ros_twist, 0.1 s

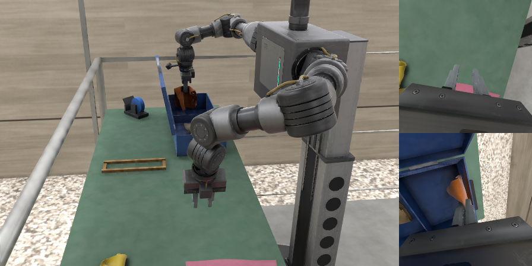R 329 -692 134, -2 -28 -96, -4 -96 28, 3. L 436 343 143, -2 -34 -94, -100 7 0, 30. Base. Camera 615 1271 786, -16 -90 -41, -98 18 0

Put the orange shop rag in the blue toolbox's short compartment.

right_twist: {linear: {x: -0.008, y: 0.007, z: -0.035}, angular: {x: -0.21, y: 0.06, z: -0.05}}
right_gripper: {position: 0.002}
left_twist: {linear: {x: 0.000, y: 0.000, z: 0.000}, angular: {x: 0.00, y: 0.00, z: 0.00}}
left_gripper: {position: 0.030}
cmd_vel: {linear: {x: 0.000, y: 0.000}, angular: {z: 0.00}}
